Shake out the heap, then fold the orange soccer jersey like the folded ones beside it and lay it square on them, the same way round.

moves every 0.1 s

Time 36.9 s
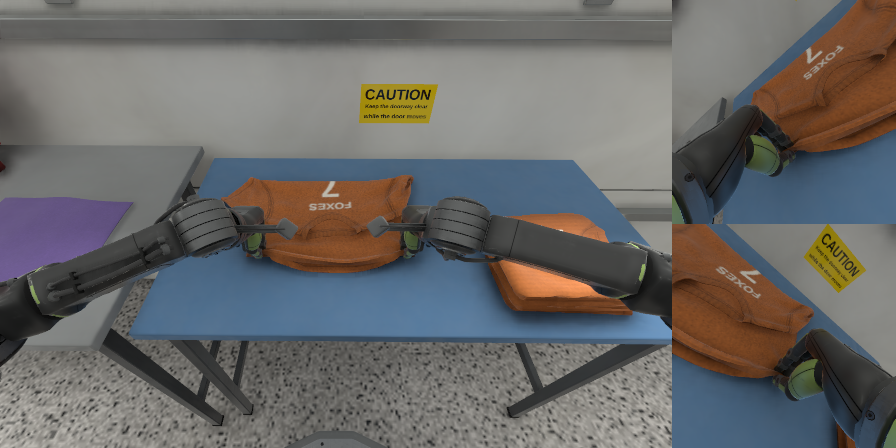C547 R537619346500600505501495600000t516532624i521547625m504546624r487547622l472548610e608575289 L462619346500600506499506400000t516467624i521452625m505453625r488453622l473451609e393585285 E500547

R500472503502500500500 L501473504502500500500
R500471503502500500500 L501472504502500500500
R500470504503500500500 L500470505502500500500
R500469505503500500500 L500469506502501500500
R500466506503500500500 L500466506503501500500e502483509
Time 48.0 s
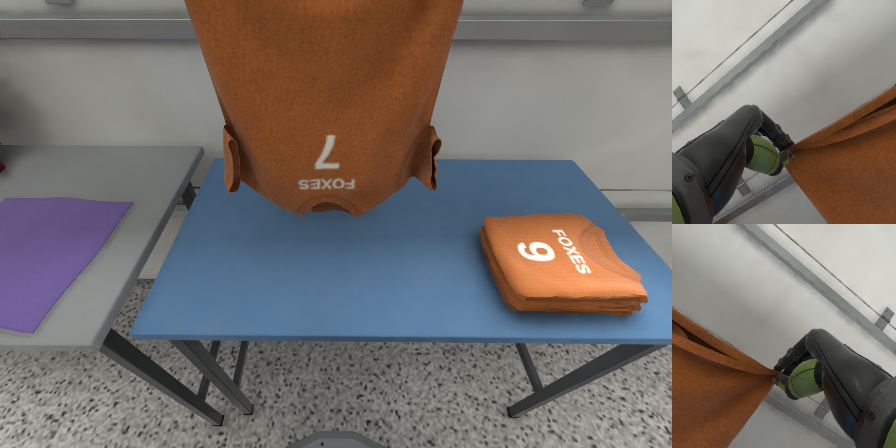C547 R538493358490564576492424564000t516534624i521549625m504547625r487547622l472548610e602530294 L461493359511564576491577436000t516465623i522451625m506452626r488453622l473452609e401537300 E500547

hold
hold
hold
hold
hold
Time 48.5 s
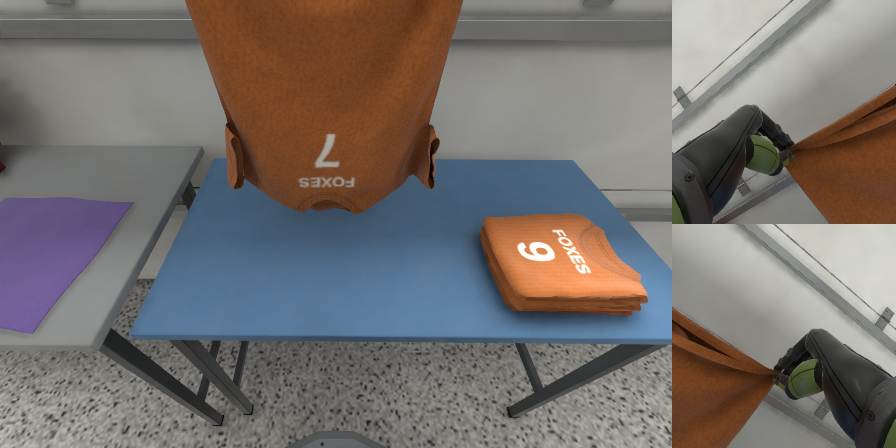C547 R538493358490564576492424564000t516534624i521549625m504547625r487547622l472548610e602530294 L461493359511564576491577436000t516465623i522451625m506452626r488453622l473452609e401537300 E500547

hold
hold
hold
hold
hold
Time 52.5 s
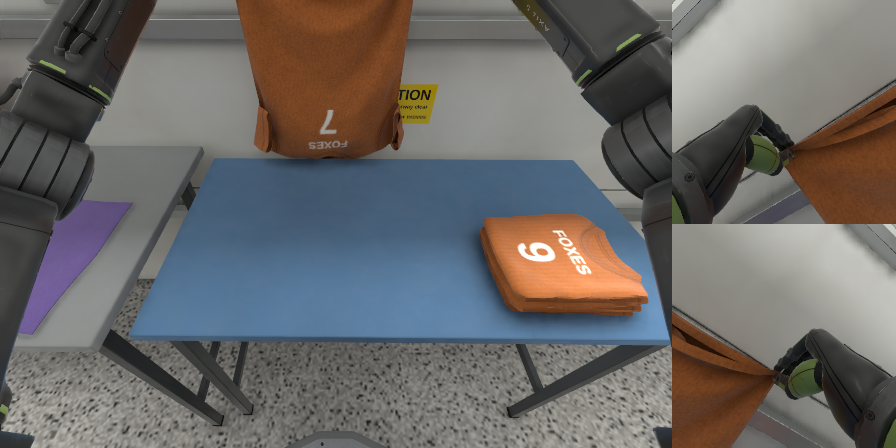C547 R537515421489561579492420560000t516534624i521549625m504546625r487547622l472548610e579537308 L460515422512561579491580440000t516465623i522451625m506452626r488453622l473452609e423546311 E500547

R500513484498500500500 L500513485497500501500
R500512484497500500500 L500512485497500501500
R500512484496500499500 L500512484497501500500
R500511483497500499500 L500511482497501500500
R499511481497499499500 L500510481497500501500
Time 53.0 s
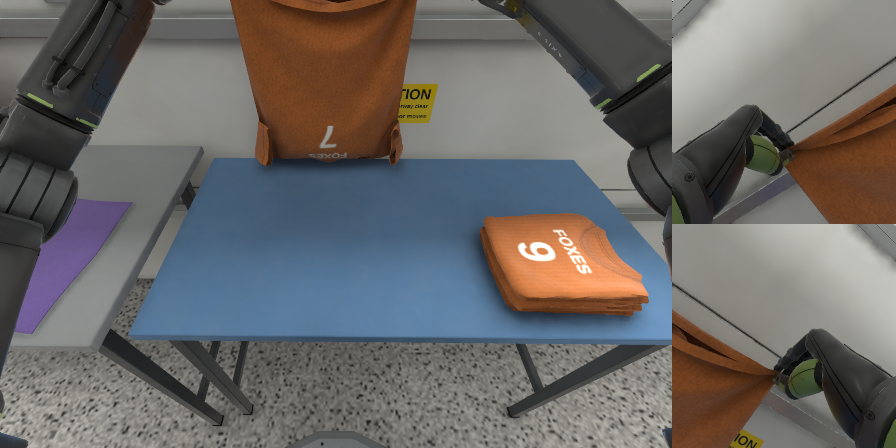C547 R537523413490564576492423564000t517534624i521549625m504546625r487547622l472548610e587542306 L460523414512565575490576436000t516465623i522451625m506452626r488453622l473452609e415553309 E500547

R500511480496500500500 L500510480496500501500
R501509479496500500500 L501510479496500500500
R500509478496500499500 L500509478496500500500
R500509477495500499500 L500509478495500501500
R500509477495500499500 L500508477495500501500
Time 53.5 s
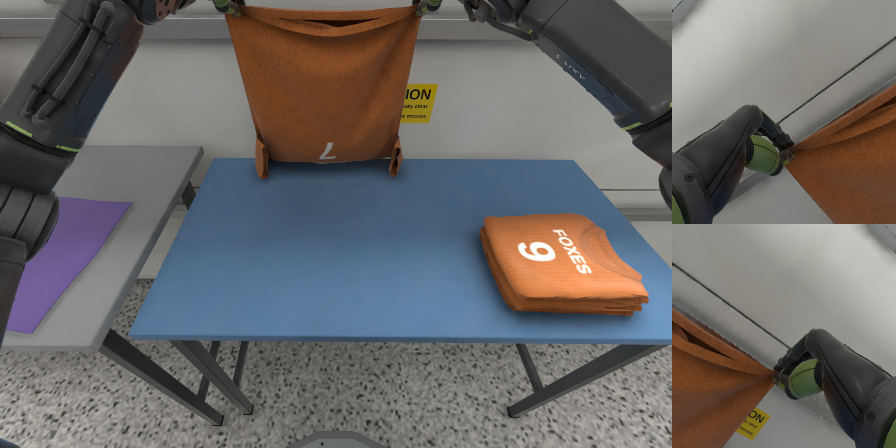C547 R537529402491570571491428569000t517534624i521549625m504546625r487547622l472548610e595544303 L460529403510570570490571431000t516465623i522451625m506452626r488453622l473452609e409557306 E500547

R500508476495500499500 L500508475495500501500
R500508476495500499500 L500507476495500501500
R500504484 L500504485
R500501494498499500500
hold
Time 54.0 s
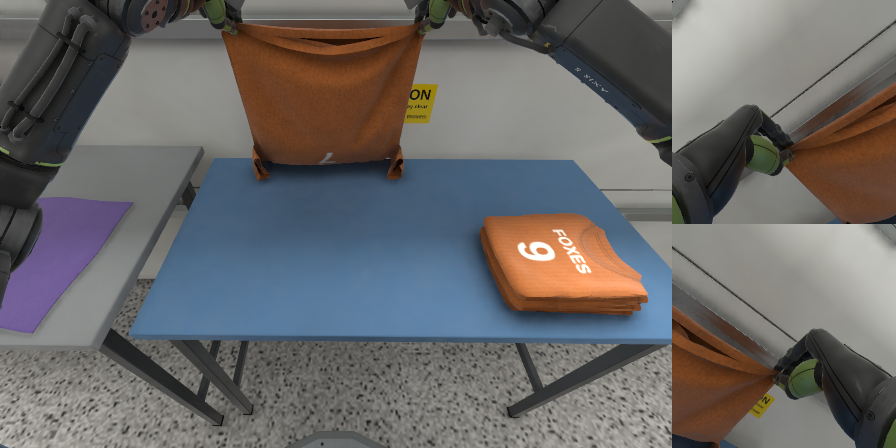C547 R537533393491574566490433574000t517534624i521549625m504546625r487547622l472548610e599544300 L460533394509574566489567427000t516465623i522451625m506452626r488453622l473452609e405559304 E500547

hold
L500498498
hold
R500497498
R500497499
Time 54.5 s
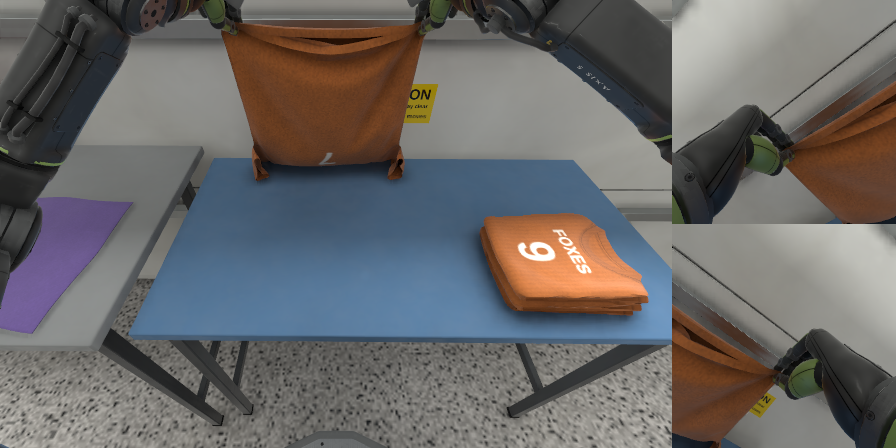C547 R537533393491575566490433574000t517534624i521549625m504546625r487547622l472548610e599544300 L460533394509574566489567426000t516465623i522451625m506452626r488453622l473452609e405559303 E500547

hold
hold
hold
hold
hold
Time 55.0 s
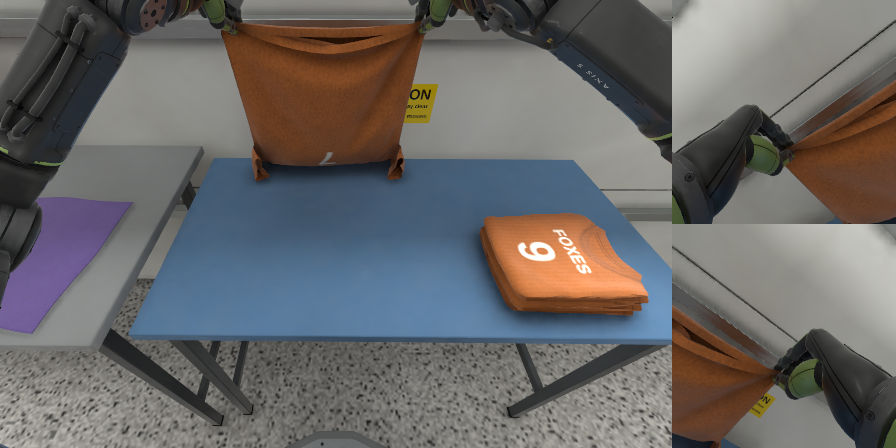C547 R537532393491575566490433574000t517534624i521549625m504546625r487547622l472548610e599544300 L459533394509575566489567426000t516465623i522451625m506452626r488453622l473452609e405559303 E500547

hold
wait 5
R500484498501500500500 L500484498501500500500e502489502
R500470497502500500500 L500469497502500499500e503480503
R499463494503500501500 L500463495e505480504
R500466493 L500466494502500500500
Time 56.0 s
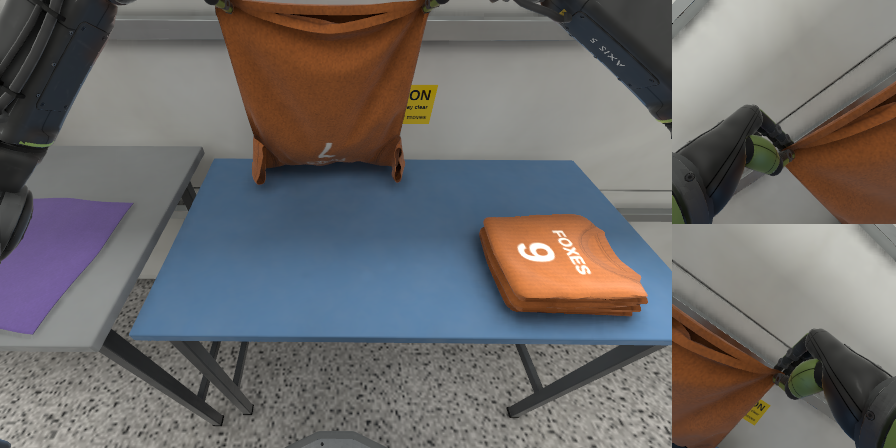C547 R537523393491573568490432572000t517534624i521549625m504546625r487547622l472548610e598540300 L459523393510573567489568427000t516465623i522451625m506452626r488453622l473452609e406553304 E500547

R500467493502500500500 L501467493502500500500
R500469492502500500500 L500469492502500499500
R500472491 L500471491
R500475489501500500500 L500474490501500500500
R500479488 L500478489
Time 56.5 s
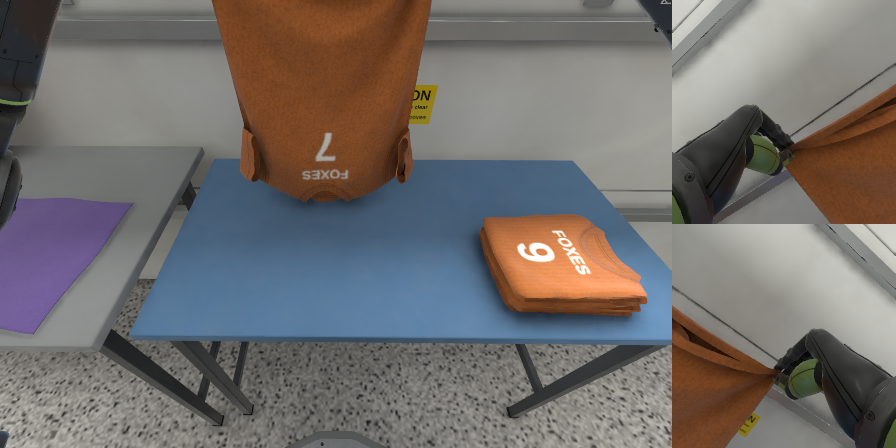C547 R537508389490571569490430571000t517534624i521549625m504546625r487547622l472548610e596532300 L460508389511571569490570429000t516465623i522451625m506452626r488453622l473452609e409544305 E500547

R500482488501501500500 L500482488501500500500
R500487488 L500487488
R500492487 L500492486
R500496483500499500500 L500496483500501500500
R500498478 L500498478499501500500
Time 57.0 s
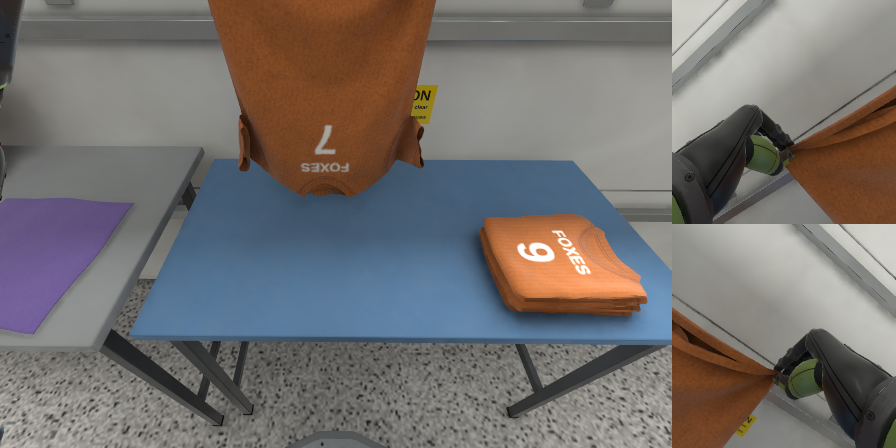C547 R536502382490571570491429570000t517534624i521549625m504546625r487547622l472548610e597529298 L460502383511571570489571430000t516465623i522451625m506452626r488453622l473452609e408542304 E500547

R501498471499498500500 L500499472498501500500e489498493
R500498465498498500500 L500498465498502500500
R500498459497498499500 L500498459498503501500
R500499456496497499500 L499498456497503501500
R501500455496496499500 L499499455496504500500
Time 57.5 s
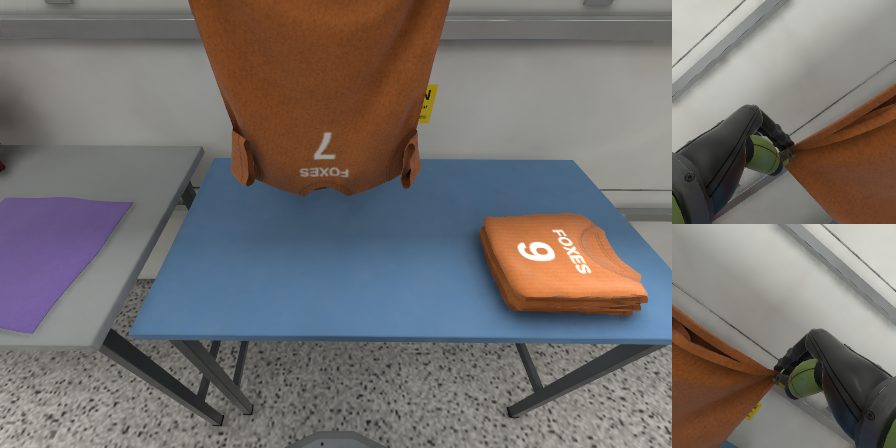C547 R536502363488573567487432572000t517534624i521549625m504546625r487547622l472548610e604528292 L459502364513573567486568428000t516465623i522451625m506452626r488453622l473452609e401541300 E500547

R501499455496496499500 L500499455496504500500
R501500456496497499500 L500499456496503501500
R500500458496497499500 L500499458496503501500
R500500464497497500500 L500499463497503501500e492492492
R500500470497497500500 L500500470497503501500e493493493
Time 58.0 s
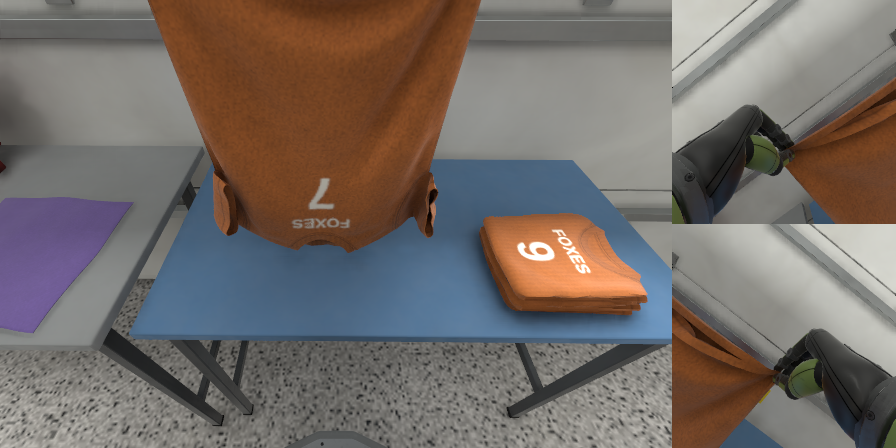C547 R536502341485577562482436575000t517534624i521549625m504546625r487547622l472548610e610525286 L459502341516577562481564425000t516465623i522451625m506452626r488453622l473452609e396538296 E500547

R500500478 L500500478
R500501486498499499500 L500501486498501500500
R500503494 L500504494
R500506500 L500507500
R500511504 L500511504
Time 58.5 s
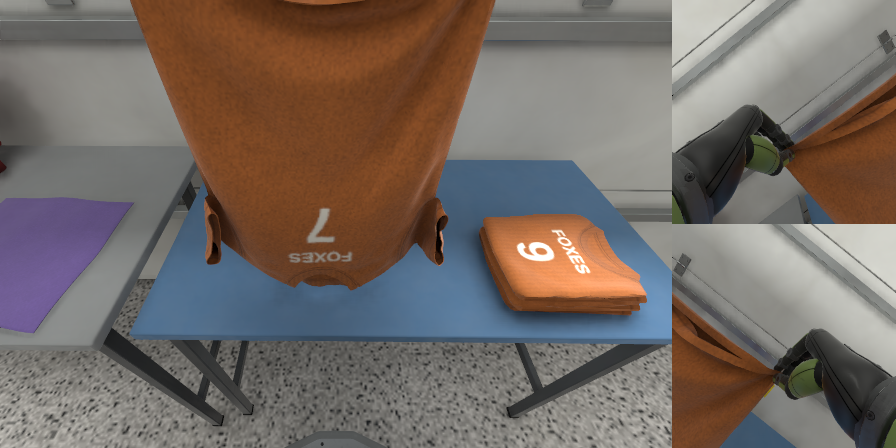C547 R536504334485579560480438576000t517534624i521549625m504546625r487547622l472548610e611525284 L459504335517579559480561424000t516465623i522451625m506452626r488453622l473452609e394538295 E500547

R500515506 L500515506
R500519508 L500518508
R500520510500501500500 L500520509
R500520511 L500521511500499501500
R500520511500501500500 L500520512
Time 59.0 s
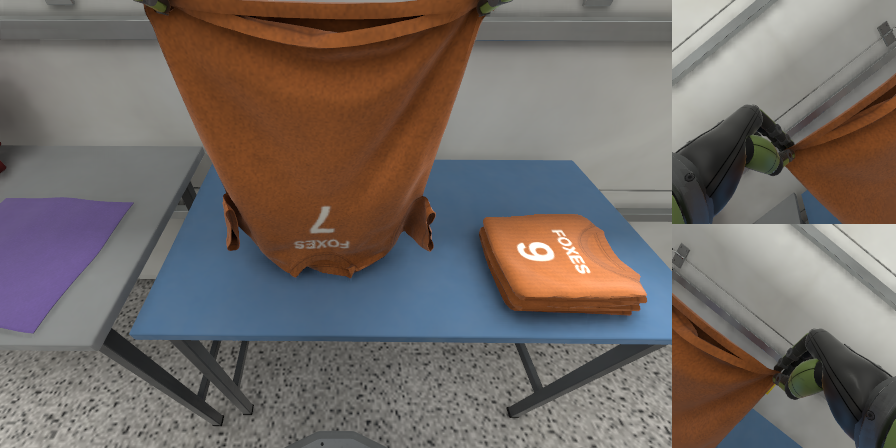C547 R536515340485579560481439577000t517534624i521549625m504546625r487547622l472548610e613532284 L459515340516579559480561424000t516465624i522451625m506452626r488453622l473452609e392546294 E500547

R500519513500501500500 L500518513500499500500
R500518516499502500500 L500517516499498500500
R500516520498502500500 L501517520498498500500
R499517524498502499500 L501518524497498501500
R499517528497502499500 L500518527497498501500
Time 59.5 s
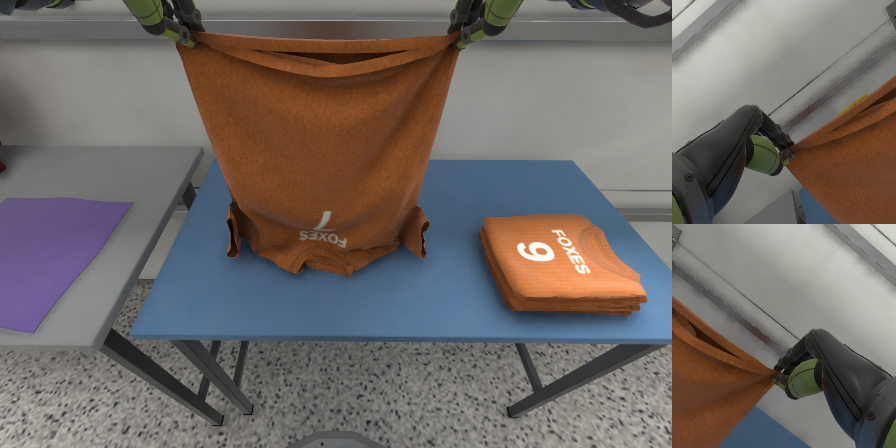C547 R536525350487580558483441579000t517534624i521549625m504546625r487547622l472548610e613537287 L459525351514581557482559421000t516465624i522451625m506452626r488453622l473452609e392553295 E500547

R500518530496502499500 L500518530497498501500
R500518530497502500500 L500518531497498501500
R500519530497502500500 L500518530497498501500
R500519530498502499500 L500519530498498500500
R500519529498502499500 L501520529498498500500e507508505
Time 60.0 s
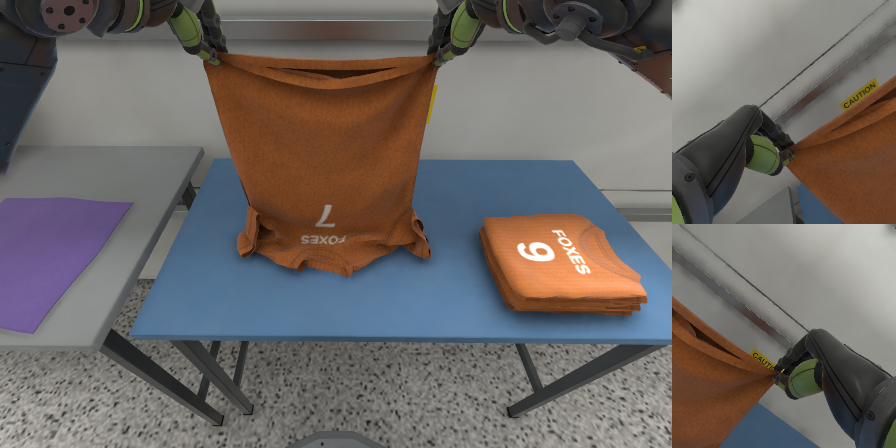C547 R536536367491584553485446583000t517534624i521549625m504546625r487547622l472548610e608541293 L459536368511584552484554417000t516465624i522451625m506452626r488453622l473452609e396558298 E500547

R500520528 L500520527e505507503
R500521527499501500500 L500520527499499500500
R500521526 L500522526
R499522526500501500500 L500522526500499501500
R500522526500501500500 L500523526
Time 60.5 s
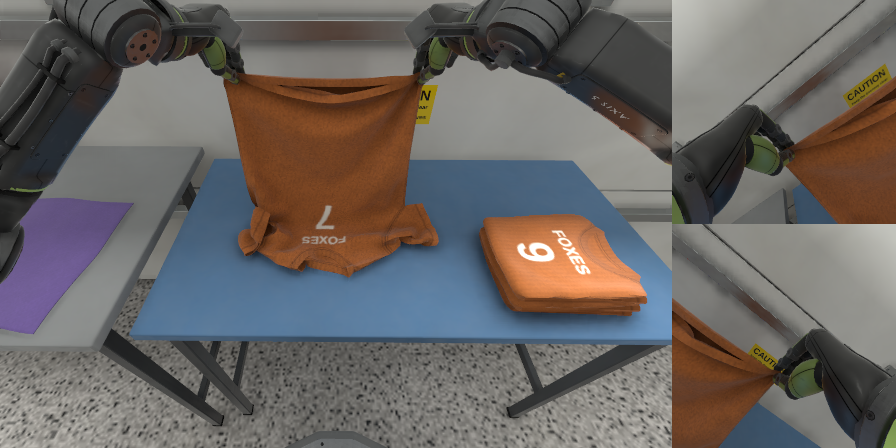C547 R537549382492586551487448585000t517534624i521549625m504546625r487547622l472548610e604547297 L460549383509586550485551415000t516465624i522451625m506452626r488453622l473452609e400563300 E500547

R500523526499501500500 L500523526500499500500
R500523527 L499523527
R500524527500501500500 L500524526499499500500
R500524526 L500525526
R500525526500501500500 L501525526500499500500
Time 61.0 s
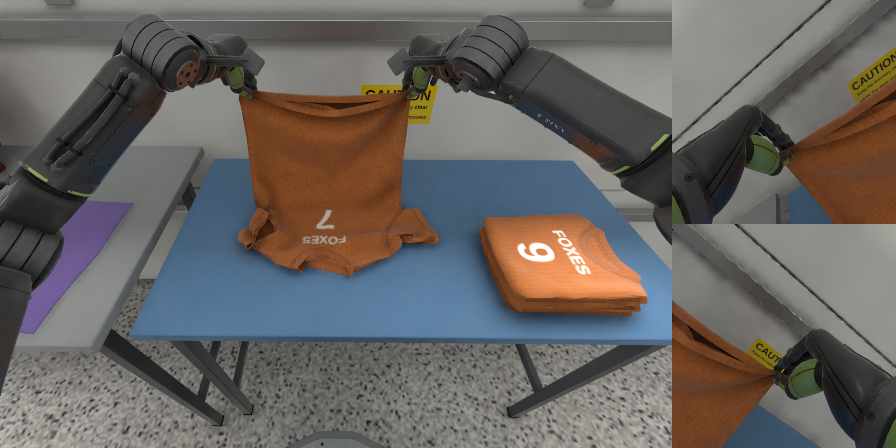C547 R537562397493586550488450586000t517534624i521549625m504546625r487547622l472548610e597553302 L460562398508587549486550414000t516465624i522451625m506452626r488453622l473452609e406568302 E500547

R500525526 L500525526
R500526526 L500526526
R500526526 L500526527
R500525525 L500525525
R500515515 L500515514
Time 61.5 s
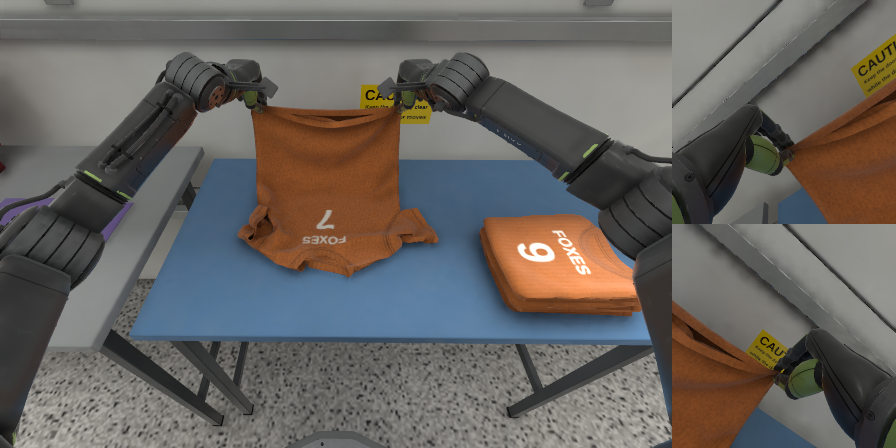C547 R537577412493587550488450586000t517534624i521549625m504546625r487547622l472548610e588558306 L460577413508587549487550414000t516465624i522451625m506452626r488453622l473452609e415572306 E500547

hold
L500497498
hold
hold
hold
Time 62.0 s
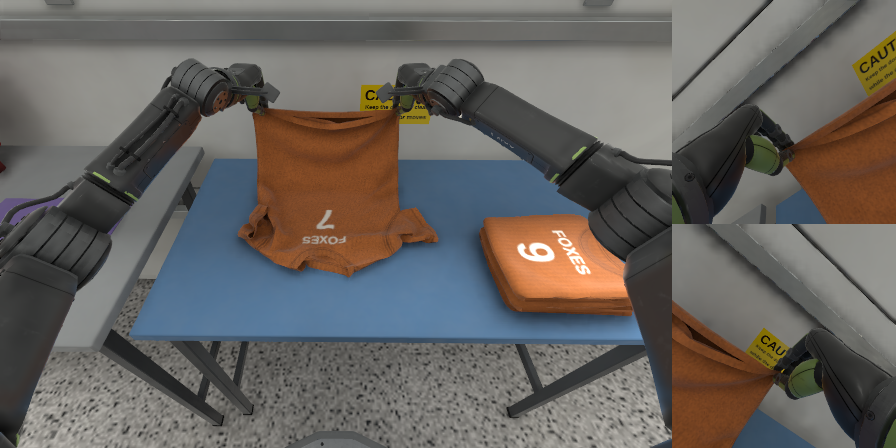C547 R537578413493586550488450586000t517534624i521549625m504546625r487547622l472548610e587559307 L460578414508586550487550414000t516465624i522451625m506452626r488453622l473452609e416572306 E500547

hold
hold
hold
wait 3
R507487496 L507488496
R514476493501501500500 L513476492501499500500e503489504
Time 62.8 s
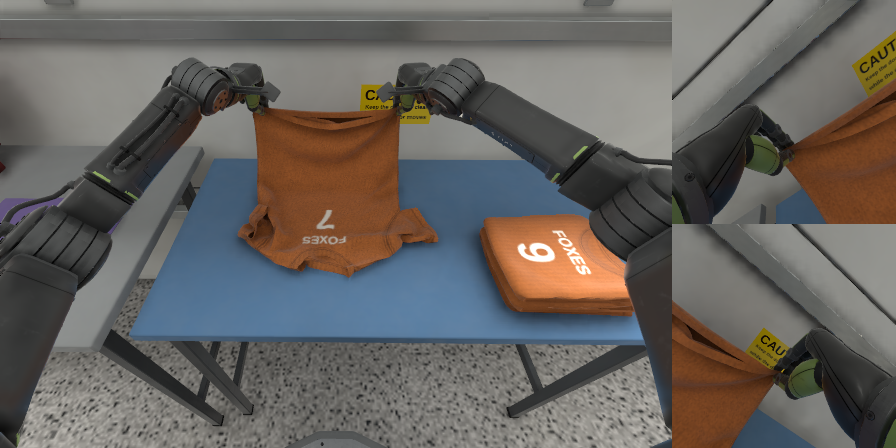C547 R538577413493586550488450586000t517534624i521549625m504546625r487547622l472548610e589558306 L461577414508587549487550414000t516465624i522451625m506452626r488453622l473452609e416571306 E500547

R517470490502501500500 L516470490502499500500
R515472489502500500500 L514471490502500500500
R512471490502500501500 L513472490502500500500
R510472490502500500500 L510472490503500500500
R507471490502500500500 L507472489503500500500
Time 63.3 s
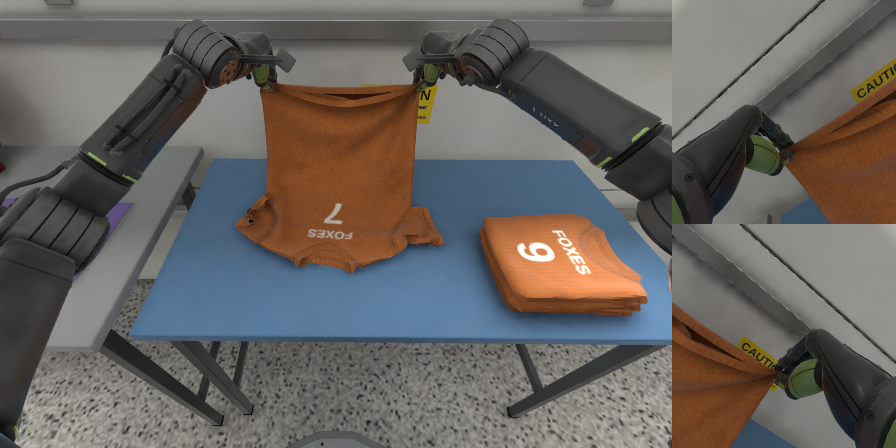C547 R545561408493584553489446584000t517534624i521549625m504546625r487547622l472548610e596552302 L468562409508584553488554417000t516465624i522451625m506452626r488453622l473452609e417566308 E500547

R504471489503500500500 L504470488503500499500
R502470487503500500500 L501470487503500499500
R500470485503500501500 L499470486503500500500
R498468484503500501500 L497469484503500500500
R497468482504500500500 L496467482504500499500e492489498
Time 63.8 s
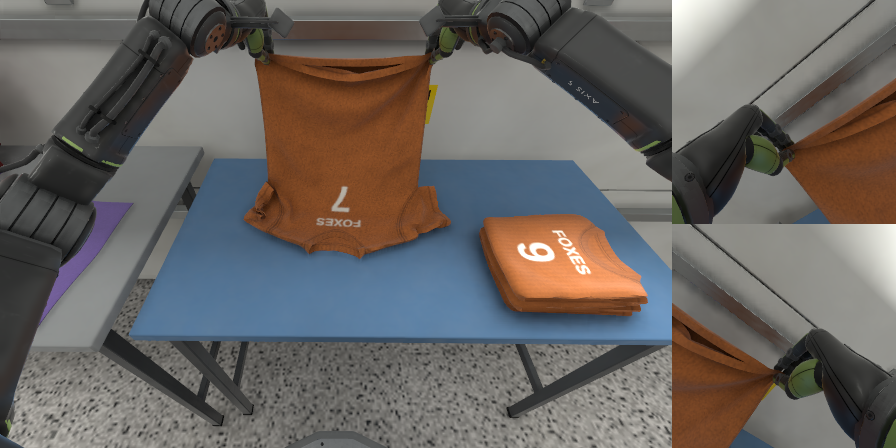C547 R546546402493581558490441580000t517535624i521549625m504546625r487547622l472548610e600547300 L469546402508581558488559420000t516465623i522451625m506452626r488453622l473452609e415561308 E500547

R496467481504500500500 L496467481504500499500e492487498
R496467480504500501500 L496468481504500499500e493488498
R496467481504500501500 L496467482504500499500
R495470483504500500500 L495469483504500500500
R494471485504500500500 L494470484504500500500
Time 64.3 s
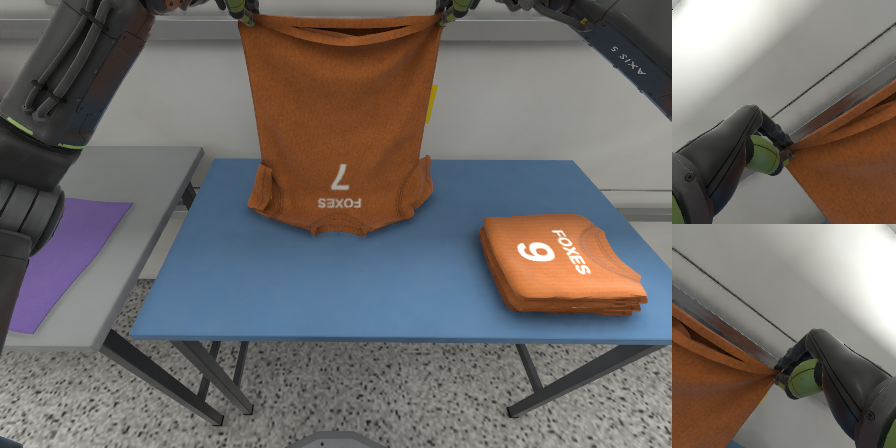C547 R544529393492576564491435576000t517535624i521549625m504546625r487547622l472548610e602541297 L467528393509576564489565425000t516465623i522451625m506452626r488453622l473452609e411555307 E500547

R494472486504500501500 L494473486504500499500
R494475489504499501500 L495475490504500499500
R494476493504499500500 L494477493503500500500
R494479496503500500500 L494479496503500500500
R494481498503500501500 L493481498503500500500
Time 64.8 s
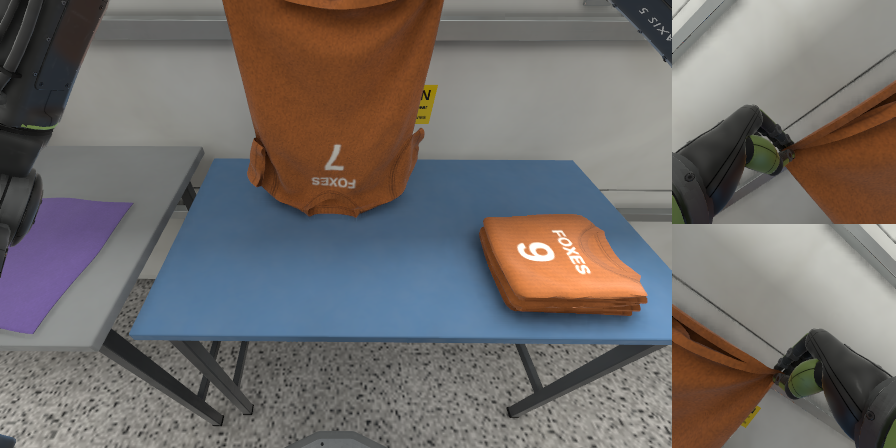C547 R541515388491571569491430571000t517535624i521549625m504546625r487547622l472548610e601536297 L464516389510572569490570429000t516465623i522451625m506452626r488453622l473452609e409550306 E500547

R493482499503500501500 L492482499503500499500
R492482499503500500500 L492482499503500499500
R491483499503500500500 L491483500503500500500
R491485500 L490484500503500500500
R490485502502500500500 L490485501
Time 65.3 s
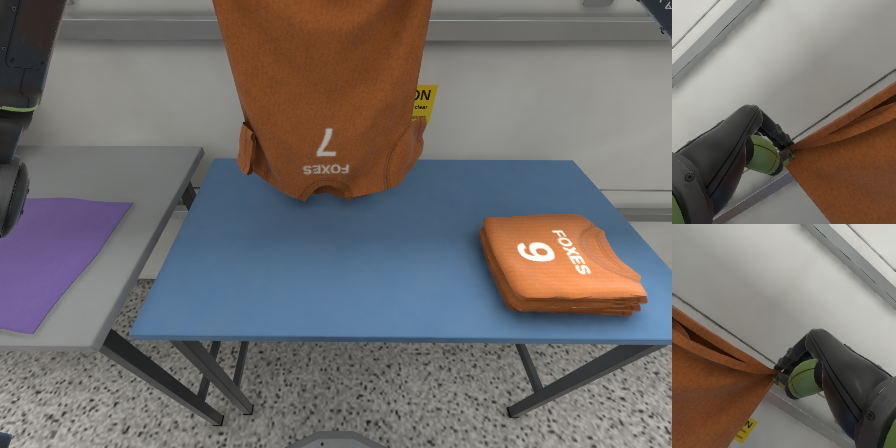C547 R536507389490568572491427568000t517535624i521549625m504546625r487547622l472548610e596532299 L459507390510568573490573433000t516465623i522451625m506452626r488453622l473452609e409547306 E500547

R490486502503501500500 L490486502502500500500
R489487503503501501500 L489487504503500499500e497493498
R489488505502500501500 L489488505503500499500
R489489506502500500500 L488490506502500500500
R489492507502500500500 L489492507502500500500
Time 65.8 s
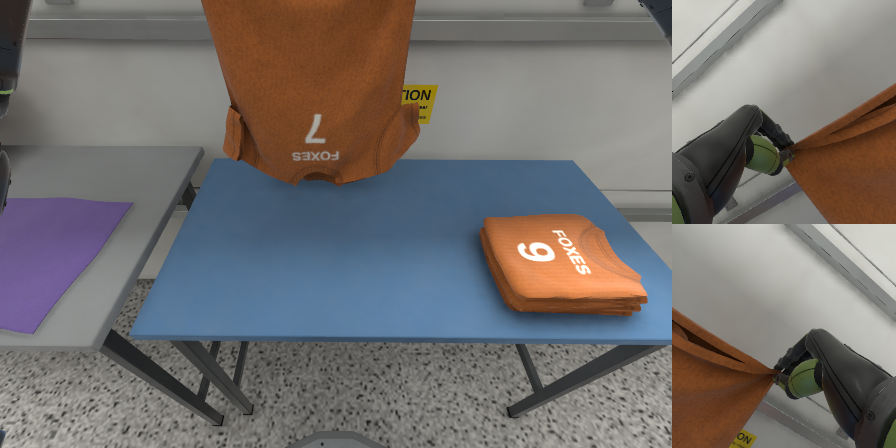C547 R531500392491565575492424565000t517535624i521549625m504546625r487547622l472548610e590528302 L453501393511565575491576435000t516465623i522451625m506452626r488453622l473452609e408544305 E500547

R493495504 L493495504
hold
R501499498501500500500 L501498498
R502499498
hold
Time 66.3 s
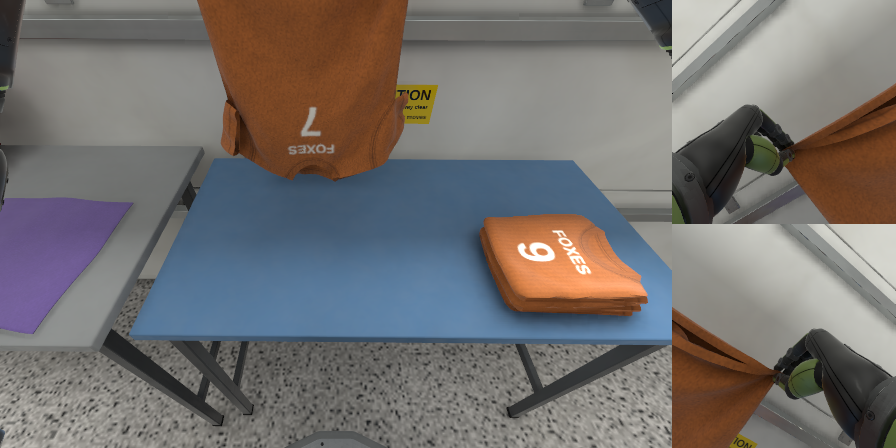C547 R529499393490564576492423564000t517535624i521549625m504546625r487547622l472548610e588528303 L451499394511564576491577436000t516465623i522451625m506452626r488453622l473452609e408543304 E500547

hold
hold
R501500500 L501498499
hold
hold
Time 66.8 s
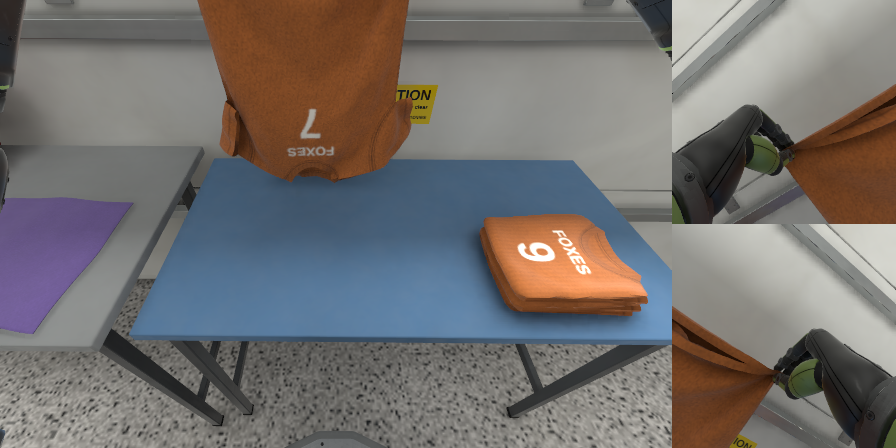C547 R529500394490564576492423564000t517535624i521549625m504546625r487547622l472548610e588528303 L452499394511564576491577436000t516465623i522451625m506452626r488453622l473452609e408543304 E500547

hold
hold
hold
hold
hold
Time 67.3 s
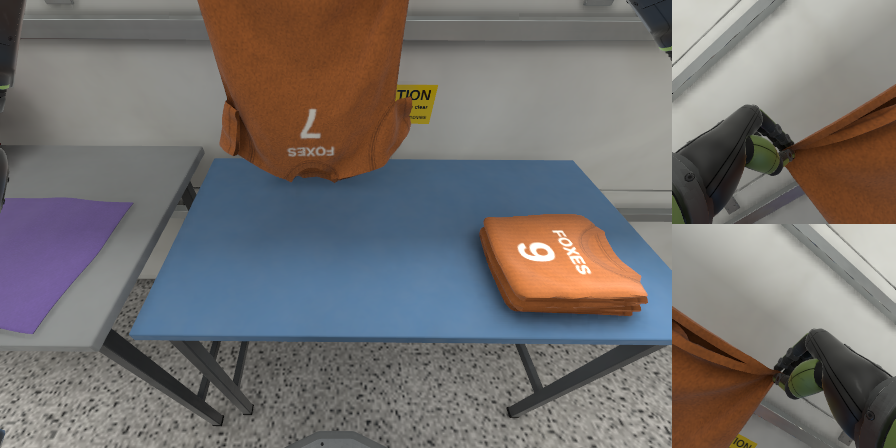C547 R529500394490564576492423564000t517535624i521549625m504546625r487547622l472548610e588528303 L452499394511564576491577436000t516465623i522451625m506452626r488453622l473452609e408543304 E500547

hold
hold
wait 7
R492499511501500500500 L492500511501500500500
R484499524503500500500 L484500524503500500500
R479501529503499500500 L480501530503500500500
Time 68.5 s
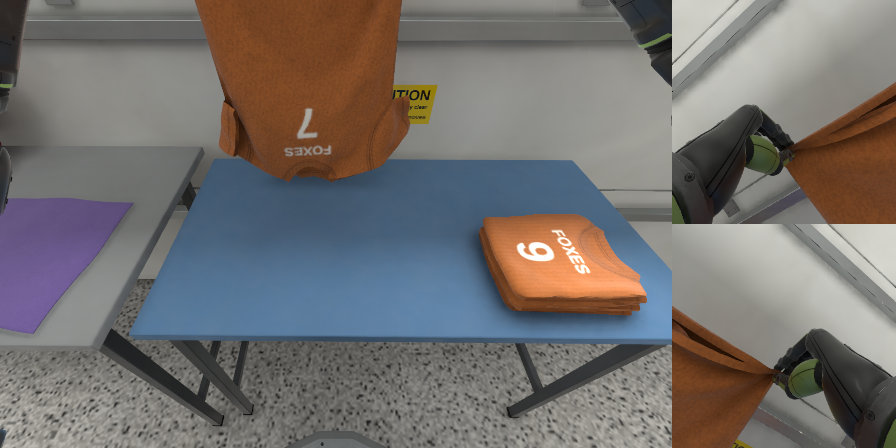C547 R526499399490563577492422562000t517535624i521549625m504546625r487547622l472548610e583528305 L448499400511563577491578438000t516465623i522451625m506452626r488453622l473452609e408543305 E500547

R480501528503500501500 L480501528503500500500
R482501524503500501500 L482500524504500499500
R483500521503500501500 L484500522
R485501520503500500500 L485501520503499500500
R485501520503500500500e470495503 L485501519
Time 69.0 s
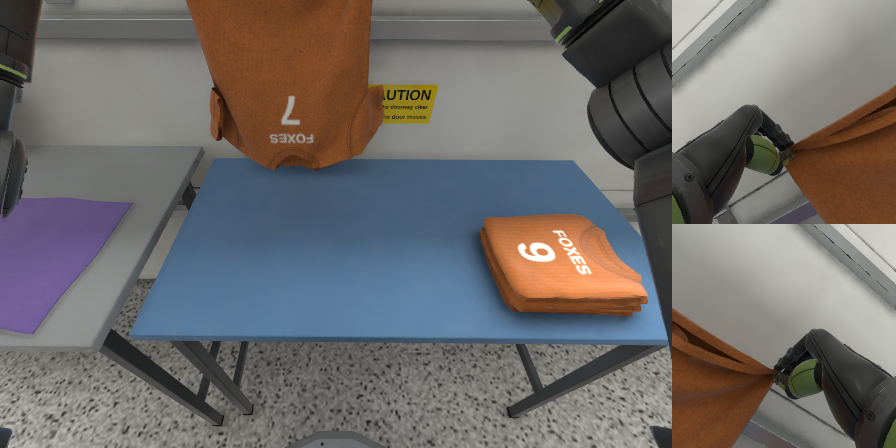C547 R516501413489560580492420559000t517535624i521549625m504546625r487547622l472548610e567527309 L439500414512559580492581441000t516465623i522451625m506452626r488453622l473452609e413541307 E500547

R487502518e471495501 L487503518502500500500
R488501515502500501500 L488502516502500500500
R489502513502500501500 L489502514502500500500
R490503512 L490502512
R492504511501500500500 L492503510
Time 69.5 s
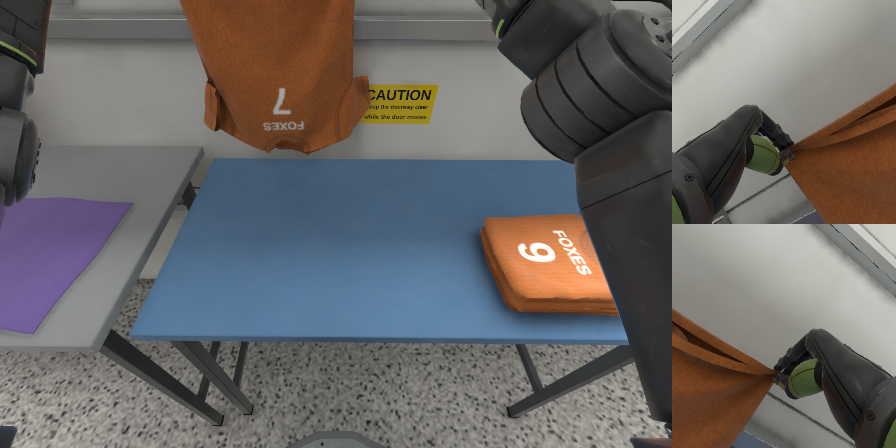C547 R509502423489557581493418557000t517535624i521549625m504546625r487547622l472548610e552526309 L432502423512557581492582443000t516465623i522451625m506452626r488453622l473452609e418537308 E500547

R493504508 L494503508501500500500
R495503505501500500500 L495504506
R496503503e466498491 L496504504501499500500
R498504501e476501493 L499504501
R500505499e493504498 L500505500
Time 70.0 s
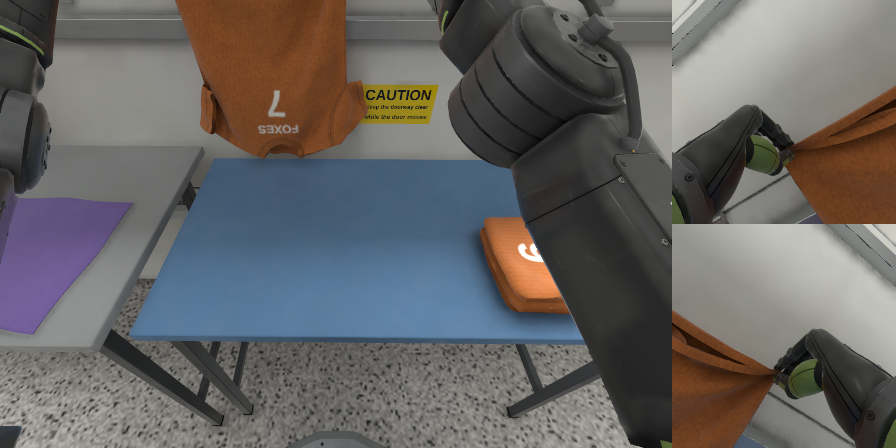C547 R505505427489556582492417556000t517535624i521549625m504546625r487547622l472548610e536525306 L429505427512556582492583444000t516465623i522451625m506452626r488453622l473452609e422535309 E500547

R502507498e512506504 L500507498
R503509496e527506507 L502510496
R503516494 L502514494499500501500
R502520492499500500500 L501517492
R501520490498500500500 L501519491498500500500
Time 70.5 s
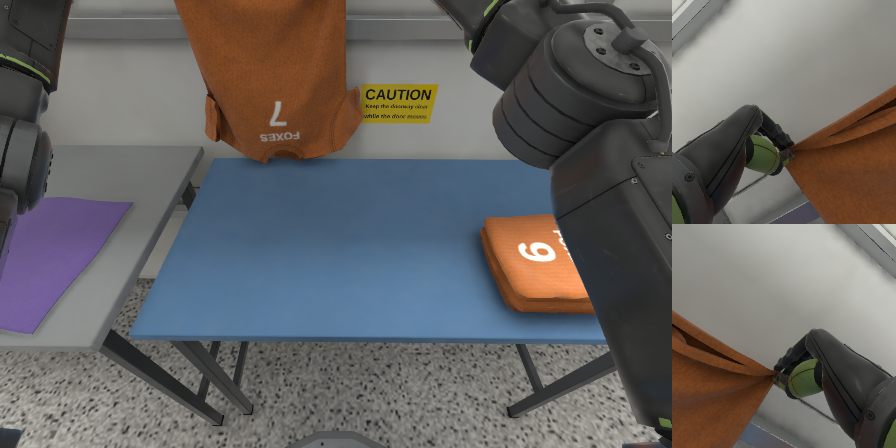C547 R505512426489557582492418556000t517535624i521549625m504546625r487547622l472548610e549527309 L428512426511557581492582444000t516465623i522451625m506452626r488453622l473452609e417542308 E500547

R501521490497500500500 L501521491
R501520490 L502519490498501500500
R502519490498500500500 L502519490497501500500
R504518490497500500500 L503517489497500500500e487513495
R506516489497499500500 L505516489497500501500
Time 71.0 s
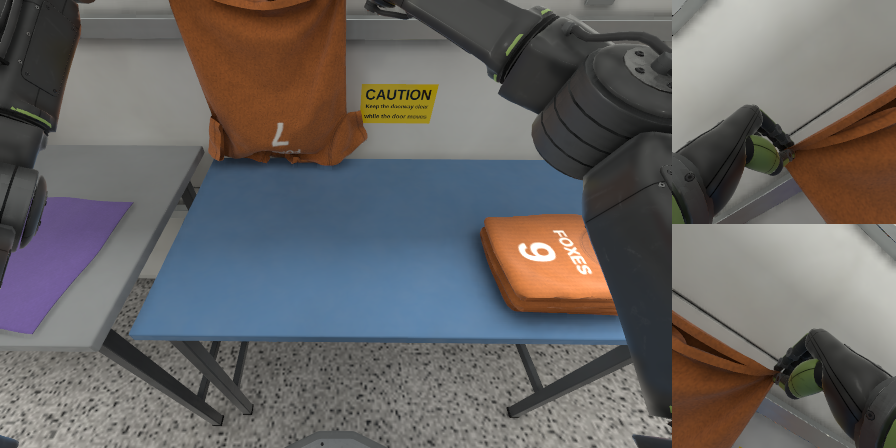C547 R506523421490560579492420560000t517535624i521549625m504546625r487547622l472548610e561532311 L429523422511561579492579440000t516465623i522451625m506452626r488453622l473452609e409552305 E500547

R509516488497499499500 L509516488497500501500
R511515487496500499500 L512515487497500501500
R513513487496500500500 L513512487497500500500
R514509487497500500500 L514509487497501500500
R515506487497500500500 L515506487497501501500
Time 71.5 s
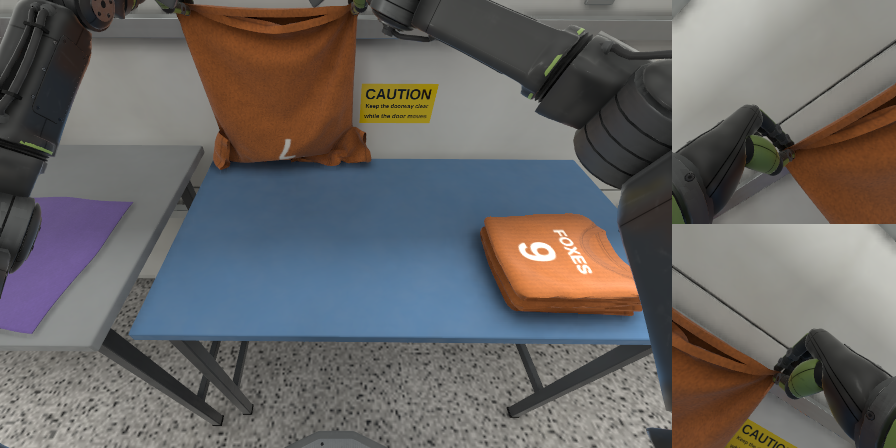C547 R511531415490565575491424565000t517535624i521549625m504546625r487547622l472548610e572534310 L434531416511565575491576435000t516465623i522451625m506452626r488453622l473452609e405559303 E500547

R516504487497500500500 L516504487497500501500
R517502488497500499500 L517502488497500500500
R519502488497500499500 L519501488498500500500
R520502488497500500500 L521501488498500501500
R522501488498500500500 L523502489497500501500
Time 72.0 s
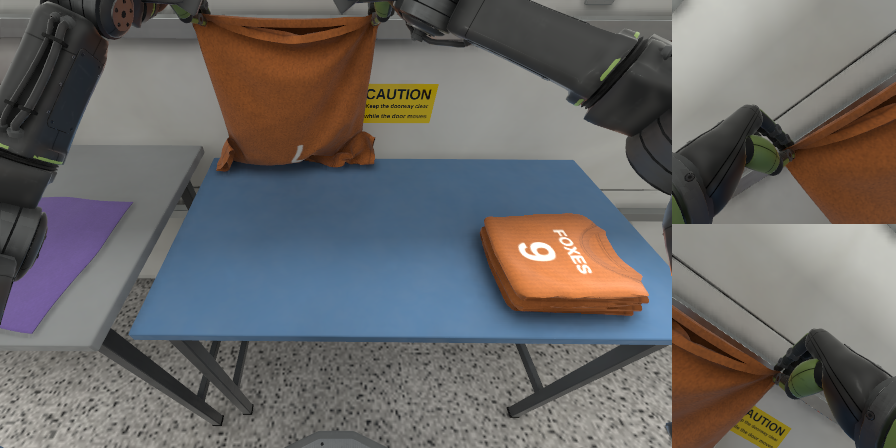C547 R520534409490569572491428569000t517535624i521549625m504546625r487547622l472548610e583534306 L443533409510569572490573432000t516465623i522451625m506452626r488453622l473452609e405562303 E500547

R524501489498500500500 L524501489497500500500
R526501489497500500500 L526501488497500500500
R527501489497500499500 L527501488
R528500488498500499500 L528500489498501501500
R529500488498500500500 L530500489498501501500
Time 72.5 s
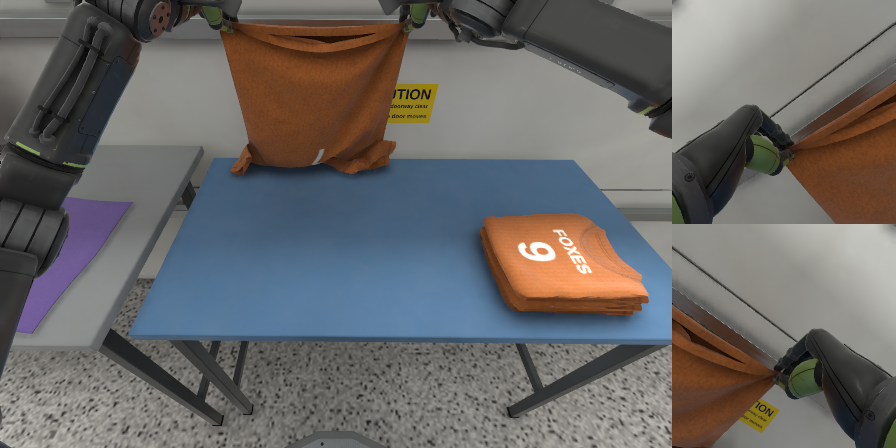C547 R534535403491572569491431571000t517535624i521549625m504546625r487547622l472548610e595534300 L457535404510572569489569429000t516465623i522451625m506452626r488453622l473452609e410563305 E500547

R530499489498500500500 L531499489498500500500e512496506
R532499489498499500500 L533499488498500500500e515497507
R531499489498499500500 L531498489498500500500e516497507
R520499493 L519499493
L506499497
